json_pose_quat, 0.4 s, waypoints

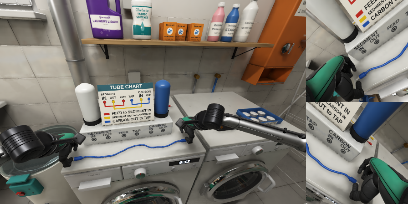R 505 -255 41, 0 -1 -100, 100 2 0, 17, tips 17 24 106, 17 69 108, 6 43 74, -10 40 66, -21 39 59. L 491 208 39, 0 1 -100, -100 -2 0, 17, tips 17 -24 106, 17 -70 107, 6 -44 74, -10 -40 66, -21 -39 60. Base. Camera 157 -20 451, 84 -19 -50, -21 -98 3
{"right": {"position": [0.505, -0.255, 0.041], "rotation": [0.003, 0.699, 0.716, -0.003], "gripper": 0.017, "thumb": [0.017, 0.024, 0.106], "index": [0.017, 0.069, 0.108], "middle": [0.006, 0.043, 0.074], "ring": [-0.010, 0.040, 0.066], "little": [-0.021, 0.039, 0.059]}, "left": {"position": [0.491, 0.208, 0.039], "rotation": [0.003, -0.713, 0.701, 0.005], "gripper": 0.017, "thumb": [0.017, -0.024, 0.106], "index": [0.017, -0.070, 0.107], "middle": [0.006, -0.044, 0.074], "ring": [-0.010, -0.040, 0.066], "little": [-0.021, -0.039, 0.060]}, "base": [0.000, 0.000, 0.000]}

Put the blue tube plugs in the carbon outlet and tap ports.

{"right": {"position": [0.512, -0.259, -0.005], "rotation": [0.002, 0.697, 0.717, 0.004], "gripper": 0.018, "ring": [-0.010, 0.040, 0.067]}, "left": {"position": [0.501, 0.201, -0.002], "rotation": [-0.001, -0.713, 0.701, 0.001], "gripper": 0.018, "middle": [0.006, -0.044, 0.075]}}
